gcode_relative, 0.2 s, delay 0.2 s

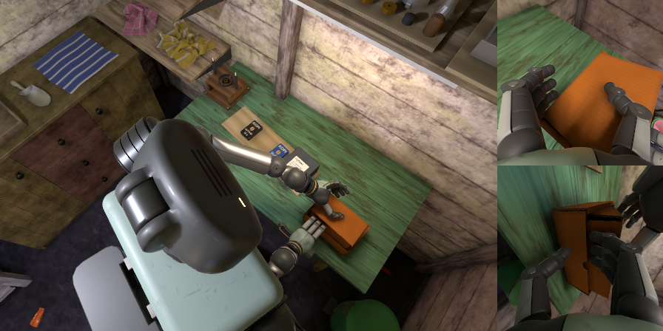R 417 -41 74, 80 16 -58, 56 11 82, 31, tips 0 -25 145, 23 24 147, 0 24 147, -23 24 147. L 551 -30 104, 54 -63 -56, -69 -71 13, 76, tips 0 48 145, 23 -46 147, 0 -46 147, -23 -44 147. Base. Camera 83 -133 1212, 22 35 -91, 83 -56 -1

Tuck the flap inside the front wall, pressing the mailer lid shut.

T1 G91 G1 X-18.2 Y-4.4 Z6.8 A0.0 B0.0 C0.0 S30.1
T1 M100 (ring) 0.0 -1.1 -0.2
T2 G91 G1 X-3.4 Y0.2 Z-2.4 A1.1 B-6.2 C-0.1 S75.7
